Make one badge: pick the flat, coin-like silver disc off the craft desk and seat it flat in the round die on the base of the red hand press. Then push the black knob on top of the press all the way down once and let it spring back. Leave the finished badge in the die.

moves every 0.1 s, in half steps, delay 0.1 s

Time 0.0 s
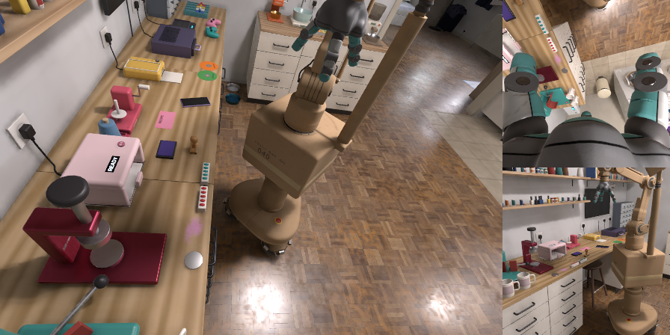C547 R551555388500600500573500432133t500420620i570540620m430540620e589524487

hold
R494512492499496503500t500502501i498499501m502499501
R487530480499492506500t500505502i493496503m507496503
R475550466498488508500t500503500i497498500m503498500
R466566453496484512500t500503501i495497502m505497502
R461576447497480514500t500509503i488493504m512493504
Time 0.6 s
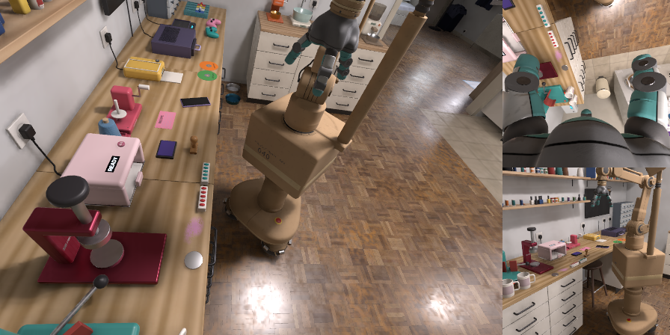C547 R546565381494600498579504439130t500424621i565537621m435537621e588523484

R460578445498480516500t500500499i501501498m499501498
R462578444498480516500t500501498i501501497m499501497
R463578445498480516500
R461578447498480516500t500502499i500500498m499500498
R460578448498480516500t500504499i498499499m502499499
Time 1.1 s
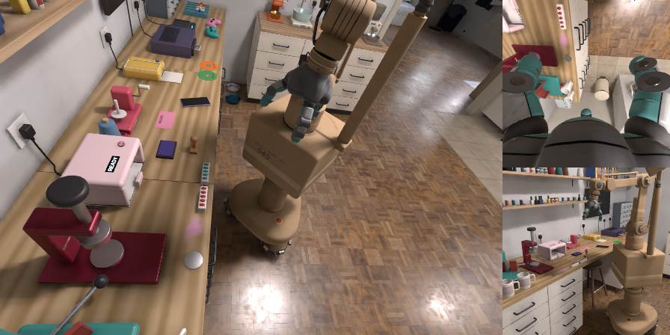C547 R536587366481598495588515455124t500427620i563536620m437536620e583521471

R460578448498480516500t500504500i497498500m503498500
R460578448500480517500t500504500i496498500m504498500
R458576449501480516500t500505500i496498500m504498500
R458576449501480516500i496498500m504498500
R456578450501482516500t500504500i496498500m504498500
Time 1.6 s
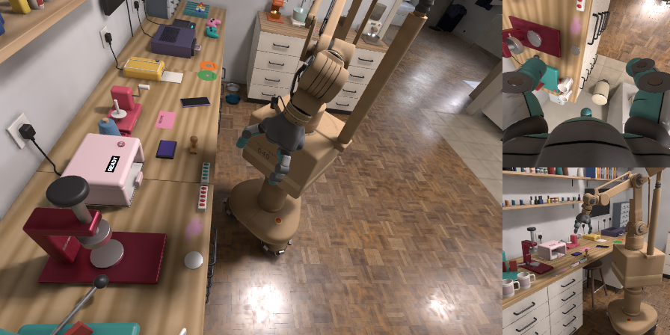C547 R524609351468594490592529473112t500434620i558533620m442533620e576523452

R456578450502482518500t500505500i496498500m504498500
R456576450504482517500t500505500i496498500m504498500
R455576451504482517500t500505500i496498500m504498500
R453578452504482517500t500505500i496498500m504498500
R453578452504482517500t500505500i496498500m504498500
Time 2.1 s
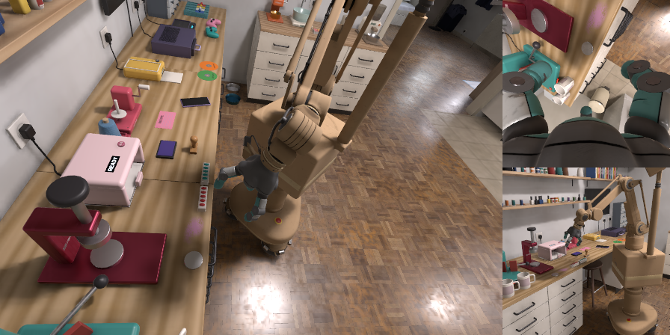C547 R512631337455588486589544490100t500440620i552530620m447530620e568530430

R453576452504482517500t500505500i496498500m504498500
R452576455505482518500t500505500i496498500m504498500
R452578455507484517500t500505500i496498500m504498500
R454578454507484517500t500505500i496498500m504498500
R457578459507484517500t500505500i496498500m504498500
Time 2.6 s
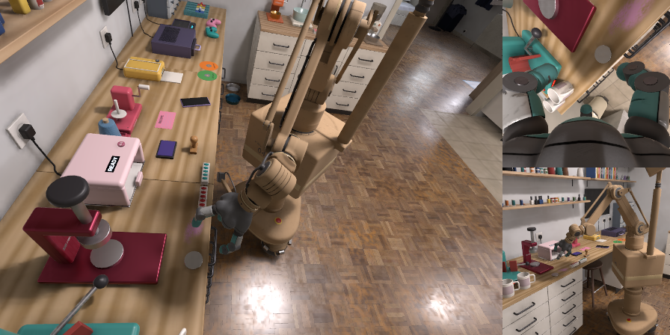C547 R497655323443580483580559509086t500448620i547527620m453527620e559546409

R464578464507486517500t500505500i496498500m504498500
R470580474506488515500i496498500m504498500
R479580483503490515500i496498500m504498500
R486572493503492515500t500503500
R491560497503492512500t500509498i490494498m510494498
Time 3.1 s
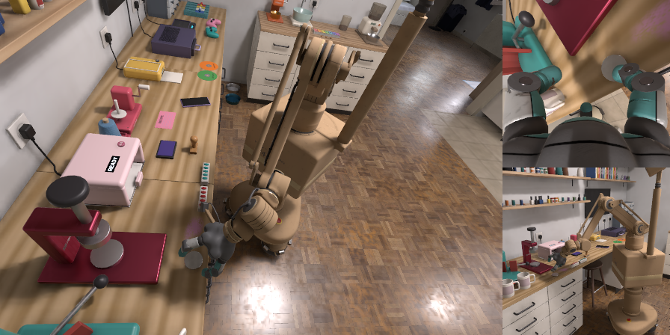C547 R491675318434573480570569519077t500453620i543525620m457525620e553565395

R494540499t500501500i498499500m502499500
Rt500498500
R501500502500500500500
hold
hold
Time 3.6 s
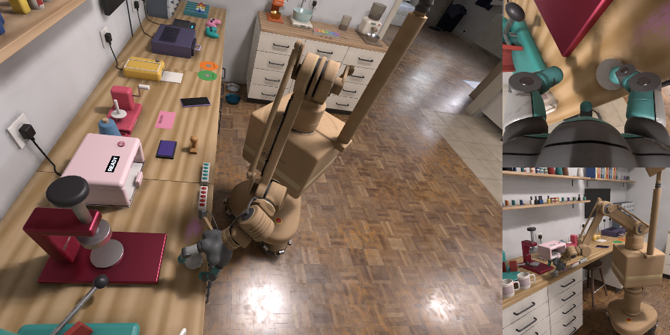C547 R490680318433571479568571521072t500453619i540523620m460523620e552569392

R495504506
R485512517
R480520523
R482522524
R491522516
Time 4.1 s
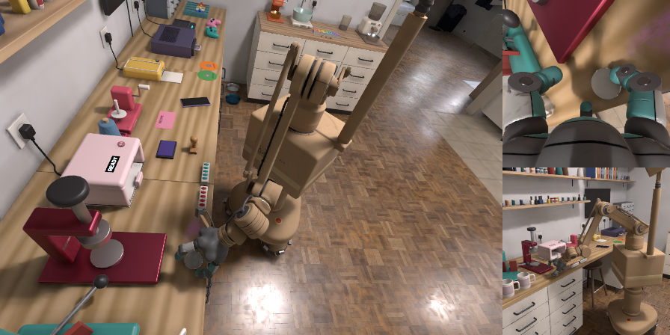C547 R486685322433571479568570521073t500453619i540523620m459523620e549571392

R497520507
R498514501t500504500i497498500m503498500
R500506500t500507500i494496500m506496500
R501506502t500510500i491495500m509495500
R501506502t500511500i490494500m510494500
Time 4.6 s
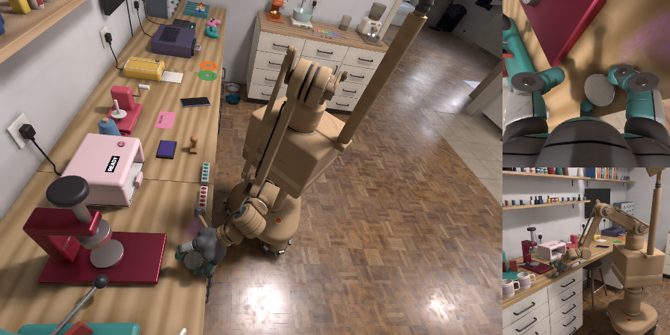C547 R486687323433571479568570521061t500459620i535520619m464521619e548573392

R503504501t500511500i490494500m510494500
Rt500500499i499499499m501499499
R500504500t500505498i491495496m509495496
R500506500t500505498i489494496m511494496
Rt500507498i488493496m512493496
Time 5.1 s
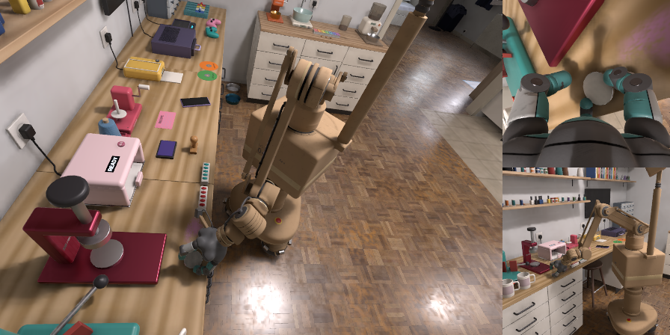C547 R487687323433571479568570521050t500469618i532519620m467519620e548574391

hold
Ri488493495m512493495
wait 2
R500500500
R499492498
R493474500499500503500
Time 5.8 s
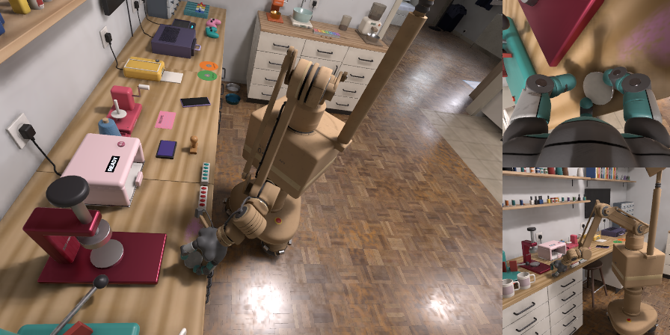C547 R487687323433571479568570521047t500473617i532519620m468519620e549573392

R482456502497500507500
R468448503496500512500
R454448500496500515500
R435464501493500522500
R419482502492500527500
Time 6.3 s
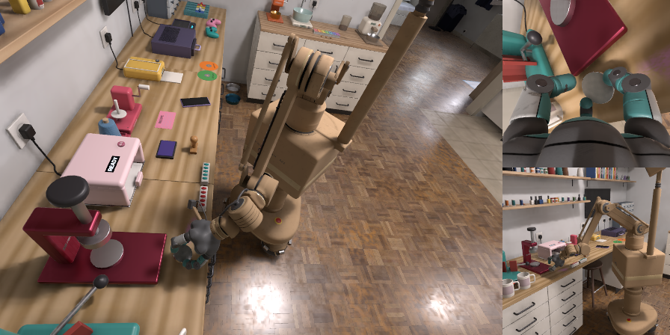C547 R476675323425562477559579518047t500473617i532519620m468519620e546568395

R407494503491500530500
R409498501490500531500
R425500503492500527500
R443500502495500521500
R470500501496500512500
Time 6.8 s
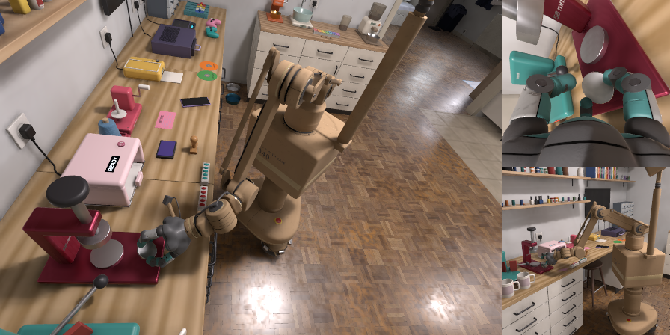C547 R454674323412540473538592512047t500473617i532519620m468519620e537579395

hold
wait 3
R500498500
hold
hold
hold
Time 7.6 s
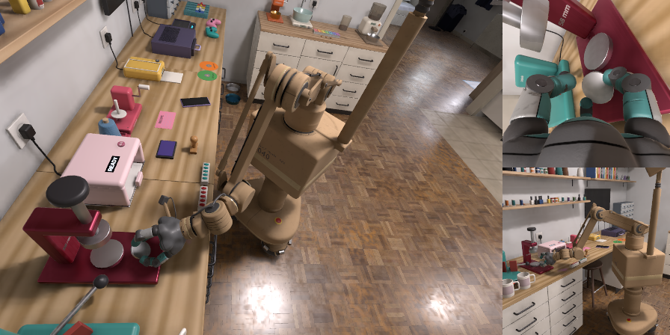C547 R453674323411538473536593511047t500473617i532519620m468519620e536580395

R482502502
R465504505
R455506504
R453506505
R454508507
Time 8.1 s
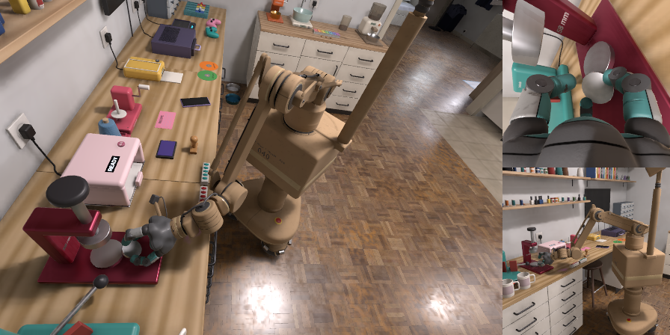C547 R444675324411538473536593511047t500473617i532519620m468519620e532584396

R458508506
R472508502
R487510499
R494510499
R496508501
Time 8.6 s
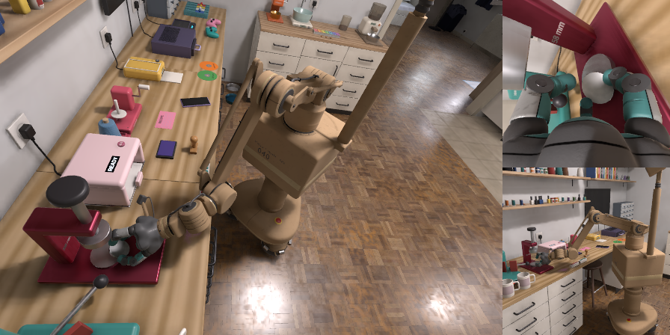C547 R437678324411538473536593511047t500473617i532519620m468519620e529588397

Rt500497501i492495496m508495496
R497506499t500491502i499499498m502499498
Rt500487502i503502499m497502499
Rt500489502i504502500
Rt500493501i504502500m497502500
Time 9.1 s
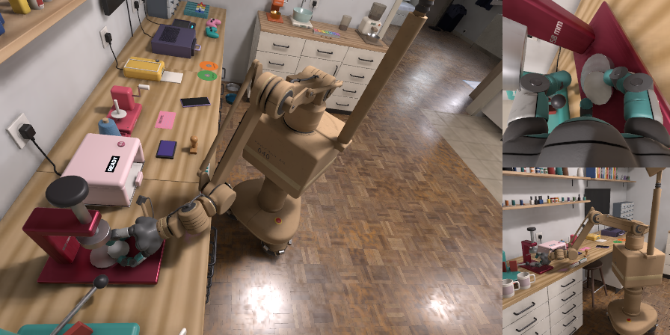C547 R437679324411538473536593511057t500462619i534520620m466520619e529589397

hold
Ri501501500
R501498502
R508496504t500499500
R517496508t500501500i498499500m501499500
R523498509t500505500i495497500m505497500
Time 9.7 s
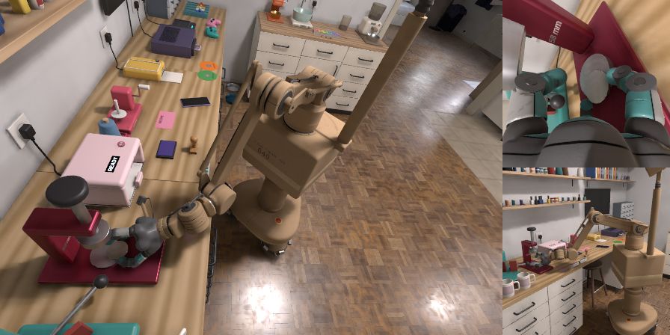C547 R439678325411538473536593511062t500459619i536521620m464521620e529587397

R522500507t500509500i493496500m508496500
R515502504t500511500i491495500m510494500
R507502503t500502499i498499499m502499499
Rt500504499i494496498m505497498
Rt500502500i498499500m502499500
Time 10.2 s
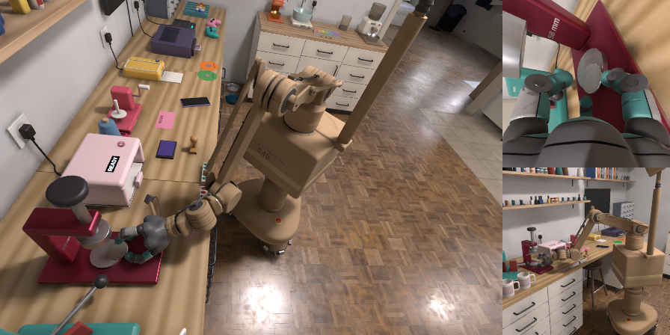C547 R442679326411538473536593511045t500468619i529517619m471516619e530586396

Rt500504501i497498501m503498501
Ri497498501m503498501
Rt500501499i498499499m502499499
R497500499t500505498i494496497m506497497
R488500496t500501500i499499500m501499500
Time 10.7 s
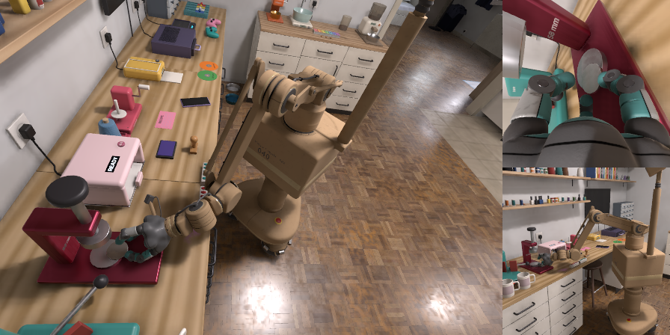C547 R442679326411538473536593511036t500472619i525514619m475514619e530587396

R479500495
R477500494
R477502494
R477504494
R481504496m498501501
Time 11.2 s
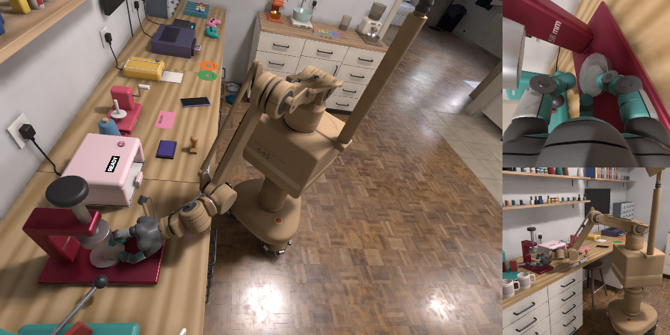C547 R437679324411538473536593511033t500472620i523513619m477513619e528589397

Ri502501501
R494504499
hold
Ri503502502m497502502
hold
R503502501
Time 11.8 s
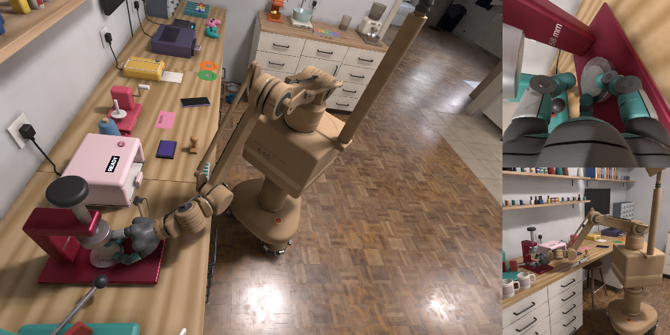C547 R435679324411538473536593511033t500472620i523513619m477513619e528590397

R507500503m496502502
R509502503i504502501
R512502504
R509504503
R504504502i499500500m500500499
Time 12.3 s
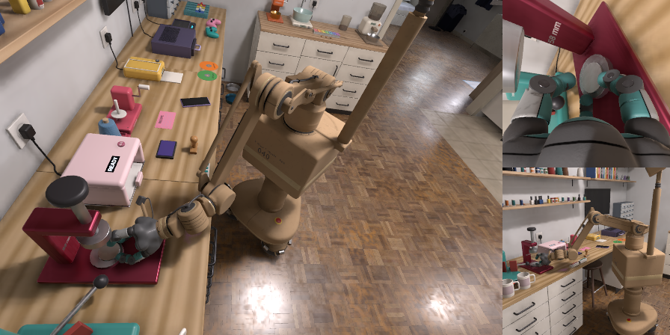C547 R437679324411538473536593511038t500472620i526515620m474515621e528589397

R497504499i498499499m502499499
R493502497
R490500500
R490500500
R492500498
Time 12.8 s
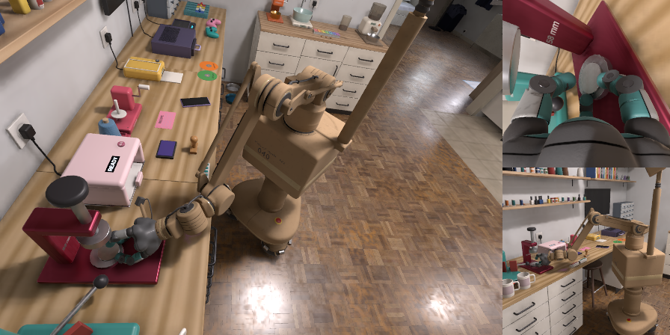C547 R435680324411538473536593511034t500472620i524514619m477514619e528590397

R493500497
R494500499
R496500498
hold
Rm499501500
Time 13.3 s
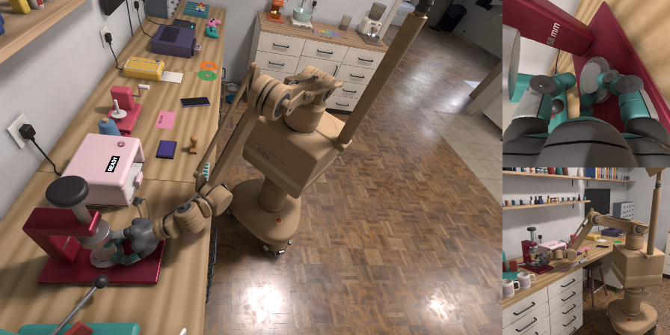C547 R434680324411538473536593511034t500472620i524514619m477513619e527591397

Ri500500501
Rm498501501
R507500503t500502500i499499500m500500501
R527494508t500505500i496498500m503498501
R549486515i495497500m504498500
R565472521t500505500m505497500
R565454521501500497500t500505500i494497502m506496502
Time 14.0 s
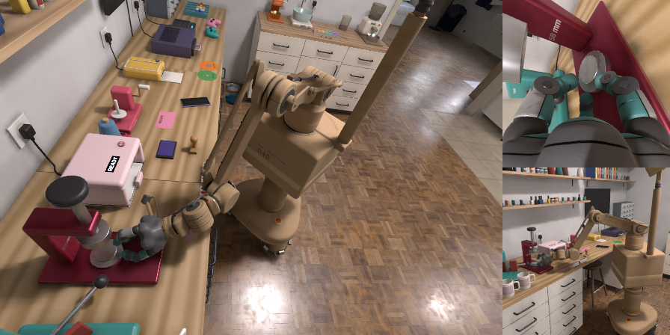C547 R444677327411538473536593511026t500477620i520512620m479512620e531584397

R539424512502500492500t500505500i494496502m506497503
R512398504504500488500t500505500i493496501m507496501
R498388501504500488500t500505500
R497388499504500488500t500506500i495497498m506497497
R497388499502500489500t500506500i496498498
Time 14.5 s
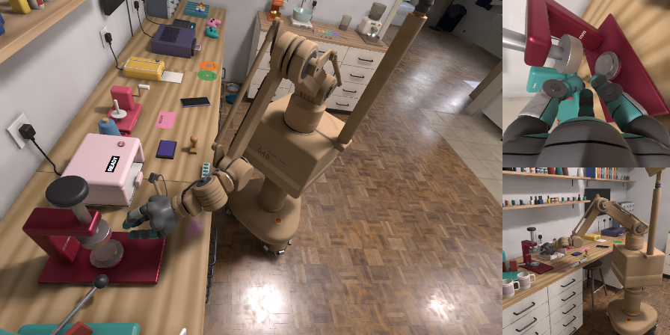C547 R449651328416548474545588514011t500484620i514508622m486508622e539560406

R496388501503500491500t500506499
R496388501505500489500t500506498
R497388499502500489500t500505498
R497388499502500489500
R494390499503500491500m498501502
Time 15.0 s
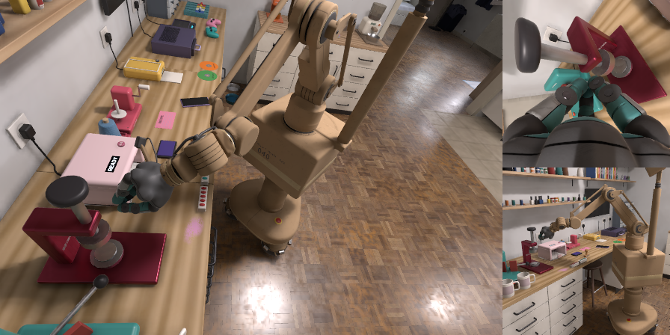C547 R448620328422558476555582517003t500491619i512507621m488507621e546543419

R491390497503500491500t500502499m501500500
R482398495503500491500t500509494i489494493m510494493
R457426486503500493500t500501499i501500500m501500500
R429456478501500497500i501500500m500500501
R417486474499500498500i499500500
